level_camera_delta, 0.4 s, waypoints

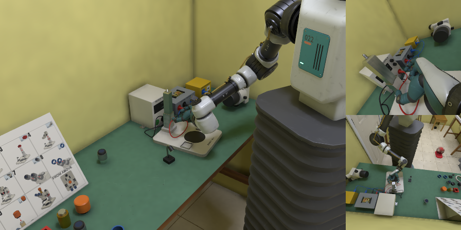R -6 744 1259, -81 41 43, 47 0 88, 41, tips 15 8 117, 15 85 117, 7 43 74, -10 40 66, -21 39 59. Base. Camera 1570, -2 51 86, 100 4 0

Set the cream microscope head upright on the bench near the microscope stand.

R516487491500499500501t500500500i500501500m500500500r500500500l500500501 B500500500
